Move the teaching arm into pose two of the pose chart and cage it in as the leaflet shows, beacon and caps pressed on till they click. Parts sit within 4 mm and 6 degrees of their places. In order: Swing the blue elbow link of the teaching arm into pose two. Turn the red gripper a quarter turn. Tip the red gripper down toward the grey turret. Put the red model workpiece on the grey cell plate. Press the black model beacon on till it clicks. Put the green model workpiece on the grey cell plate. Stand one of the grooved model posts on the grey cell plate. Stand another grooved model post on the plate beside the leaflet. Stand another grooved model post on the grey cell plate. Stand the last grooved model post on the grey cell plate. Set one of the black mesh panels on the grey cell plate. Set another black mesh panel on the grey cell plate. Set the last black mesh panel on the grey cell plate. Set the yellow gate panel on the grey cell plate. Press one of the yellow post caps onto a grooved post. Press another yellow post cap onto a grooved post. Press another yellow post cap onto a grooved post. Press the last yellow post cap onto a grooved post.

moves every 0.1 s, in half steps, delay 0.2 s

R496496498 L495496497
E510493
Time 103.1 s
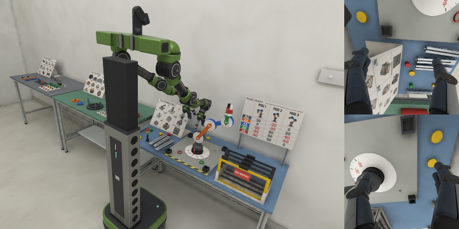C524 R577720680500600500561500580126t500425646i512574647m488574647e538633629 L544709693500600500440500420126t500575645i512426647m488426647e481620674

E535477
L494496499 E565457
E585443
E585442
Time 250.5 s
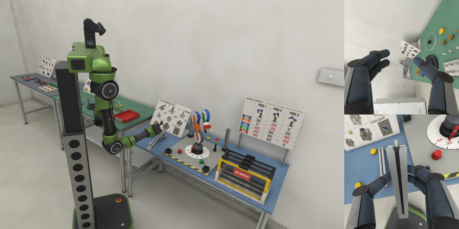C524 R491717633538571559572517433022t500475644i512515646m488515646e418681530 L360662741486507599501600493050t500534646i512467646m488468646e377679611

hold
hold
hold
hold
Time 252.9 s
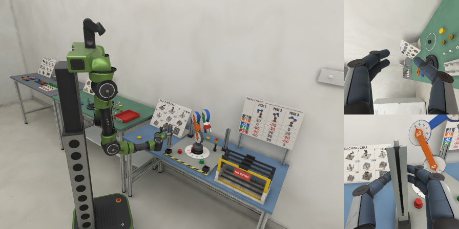C524 R509704626563501578578497437022t500475644i512515646m488514646e417681528 L360662741486507599501600493050t500534646i512467646m488468646e377679611

R498520495502498501500
R498520495
R499518497
R499516497
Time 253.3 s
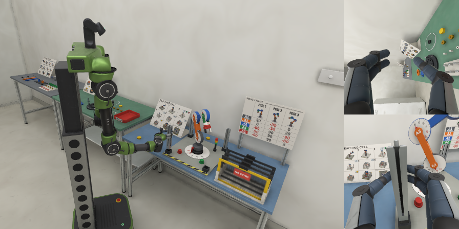C524 R509707625563500578578498438022t500475644i512515646m488514646e417681528 L360662741486507599501600493050t500534646i512467646m488468646e377679611

R498514499
R498512499
R498510499
hold
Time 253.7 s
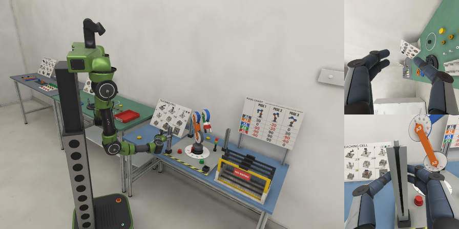C524 R509709625562500578578498438022t500475644i512515646m488514646e418681528 L360662741486507599501600493050t500534646i512467646m488468646e377679611

hold
hold
hold
R499506497
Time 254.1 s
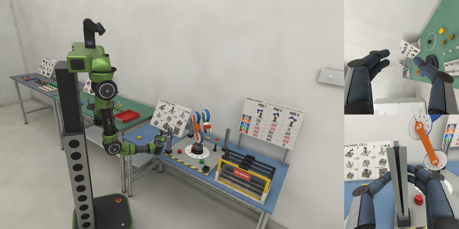C524 R509711625562500578578498438022t500475644i512515646m488514646e419681529 L360662741486507599501600493050t500534646i512467646m488468646e377679611

R499516497
R499522497
R498524499
R496524499
R496522499
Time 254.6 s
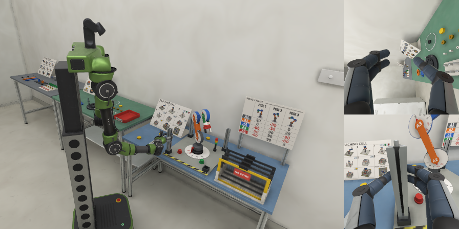C524 R509713625562500578578498438022t500475644i512515646m488514646e420680529 L360662741486507599501600493050t500534646i512467646m488468646e377679611

R496516499
hold
hold
hold
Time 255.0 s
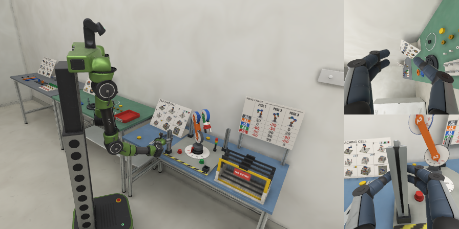C524 R509716625562500578578498438022t500475644i512515646m488514646e421680530 L360662741486507599501600493050t500534646i512467646m488468646e377679611

Rt500529489i500473486m500473485
hold
R499502497
R499500497
R498500499500500500500t500523492i500480491m500479490
Rt500508498i500493497m500493497
Rt500499500i500501500m500501500
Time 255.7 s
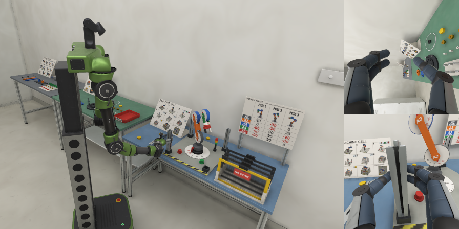C524 R509716625562500578578498438024t500474644i512515646m488515646e421680530 L360662741486507599501600493050t500534646i512467646m488468646e377679611

Rt500498500i500502500m500502500
Rt500497500i500503500m500503500
R499498497t500497500i500503500m500503500
Rt500497500i500503500m500503500
Rt500499500i500504500m500504500
Rt500501500i500507500m500507500
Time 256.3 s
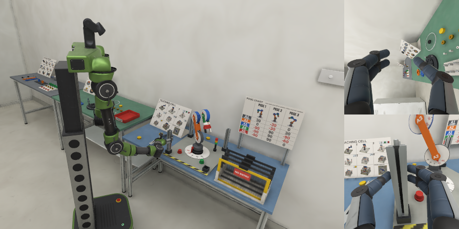C524 R509717625562500578578498438031t500471644i512519646m488518646e421680530 L360662741486507599501600493050t500534646i512467646m488468646e377679611

Rt500503501m500507501
R495498496t500500501i500508501m500508501
R487498484
R475498469t500498500i500504500
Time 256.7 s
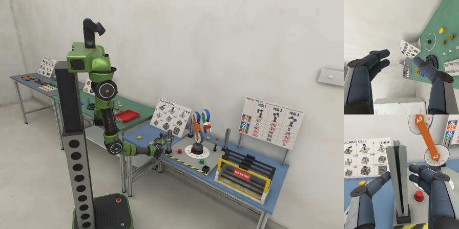C524 R509716625562500578578498438036t500471645i512525646m488525646e421680530 L360662741486507599501600493050t500534646i512467646m488468646e377679611

R460500448
R445500436497500501500t500501500i500499500m500499500
R435504451484500507500t500505499i500495499m500496499
R428506481470500512500t500501500i500498500m500499500
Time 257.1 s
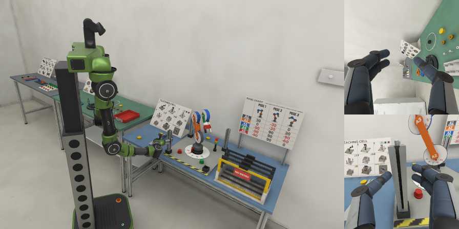C524 R505716620562500578578498438042t500470645i512529646m488529647e414681526 L360662741486507599501600493050t500534646i512467646m488468646e377679611

R427510512459498518500t500507499i500494499m500494499
R428512530456498520500t500499501i500501501m500501501
R442510533459498517500m500501500
R457508528467500513500
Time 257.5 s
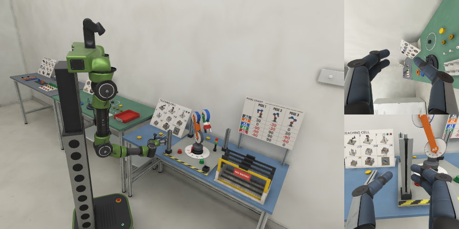C524 R494718618561517578579493439034t500474645i512525646m488525646e404680519 L359662741486507599501600493050t500534646i512467646m488468646e377679611

R474504518479500509500i500501500
Rt500499500
hold
hold
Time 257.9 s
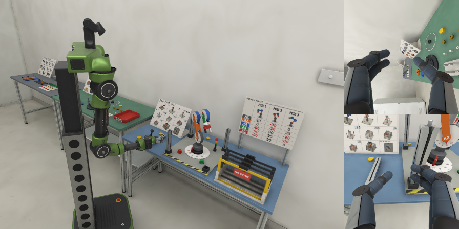C524 R487720622559534573580489441038t500472646i512527647m488527646e404680517 L360662741486507599501600493050t500534646i512467646m488468646e377679611

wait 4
R500500500
hold
hold
hold
R498498499 B500500501
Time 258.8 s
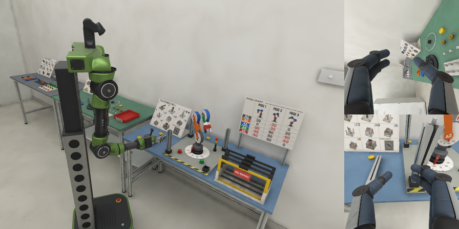C524 R487720623558535573580489441039t500472646i512527647m488527646e404680518 L360662741486507599501600493050t500534646i512467646m488468646e377679611

B502499507
B505497519
B508494533
B510492545
B513490555
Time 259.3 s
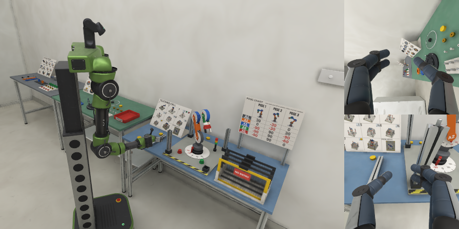C524 R486720627555535575582489444039t500472646i512527647m488527646e409680519 L354662740482507598501600493050t500534646i512467646m488468646e377679610

B516489563
B517489570
B518489573
B518488574
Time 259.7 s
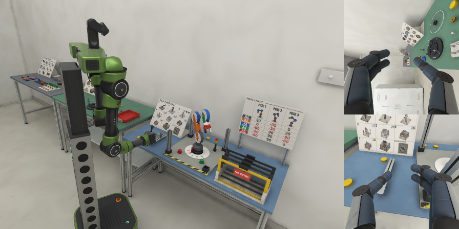C524 R482720643541535584591489460039t500472646i512527647m488527646e426680524 L332662731466507594502600493050t500534646i512467646m488468646e378679608

B517488572
B516489567
B514490560
B512492551
